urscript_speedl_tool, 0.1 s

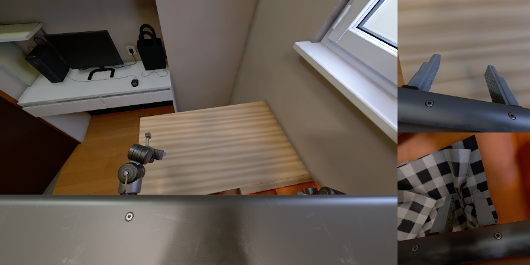R 562 822 60, 0 100 0, 4 0 100, 29. L -233 698 301, 3 91 42, 98 5 -17, 70. Base. Head 0 58. Camera 844, 0 85 53, 100 0 0

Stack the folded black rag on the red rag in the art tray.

speedl(in_tool([-0.003, -0.005, 0.002, 0.00, 0.00, 0.00]), a=5) # right
rq_move(197) # right
speedl(in_tool([0.000, 0.000, 0.000, 0.00, 0.00, 0.00]), a=5) # left
rq_move(93) # left
set_base([0.000, 0.000, 0.00])
set_head([0.00, 0.00])
